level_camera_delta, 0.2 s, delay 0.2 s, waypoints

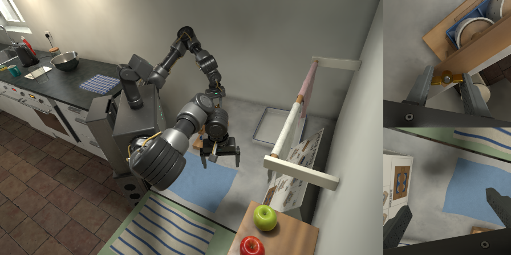R 11 695 561, 0 100 0, -100 0 6, 110. L 28 860 1148, 0 100 0, -98 0 -20, 40. Base. Camera 1026, -10 66 75, 99 14 0

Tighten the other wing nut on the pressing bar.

L500500500500545501495 B500500500
